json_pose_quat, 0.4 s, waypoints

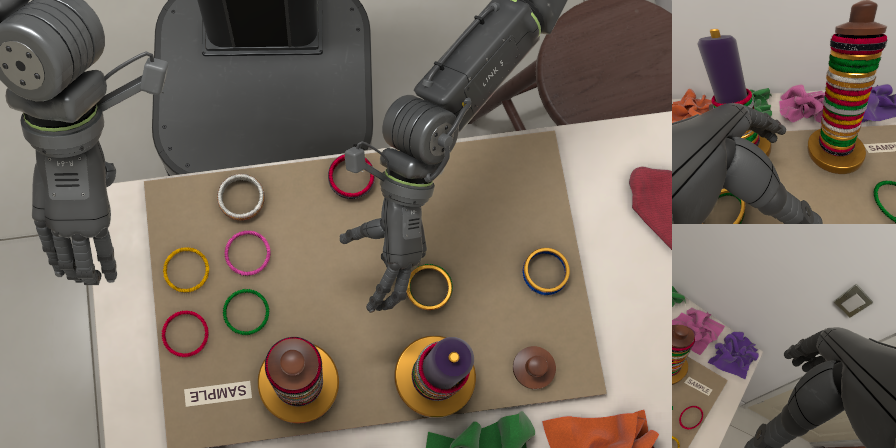R 563 -80 468, 0 0 -100, 100 0 0, 81, tips 13 -10 103, 18 89 104, 3 90 105, -11 90 102, -24 88 86. L 541 168 126, 29 -55 -78, -92 -39 -7, 81, tips 12 8 104, 20 -87 105, 5 -88 105, -8 -34 56, -18 -33 50. Camera 802 122 1370, -25 1 -97, 2 100 1
{"right": {"position": [0.563, -0.080, 0.468], "rotation": [0.000, -0.707, -0.707, 0.002], "gripper": 0.081, "thumb": [0.013, -0.010, 0.103], "index": [0.018, 0.089, 0.104], "middle": [0.003, 0.090, 0.105], "ring": [-0.011, 0.090, 0.102], "little": [-0.024, 0.088, 0.086]}, "left": {"position": [0.541, 0.168, 0.126], "rotation": [0.156, 0.780, -0.530, 0.293], "gripper": 0.081, "thumb": [0.012, 0.008, 0.104], "index": [0.020, -0.087, 0.105], "middle": [0.005, -0.088, 0.105], "ring": [-0.008, -0.034, 0.056], "little": [-0.018, -0.033, 0.050]}}

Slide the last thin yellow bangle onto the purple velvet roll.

{"right": {"position": [0.563, -0.081, 0.468], "rotation": [0.000, -0.707, -0.707, 0.001]}, "left": {"position": [0.531, 0.017, 0.076], "rotation": [0.193, 0.706, -0.626, 0.270], "index": [0.020, -0.088, 0.105], "middle": [0.005, -0.087, 0.105]}}
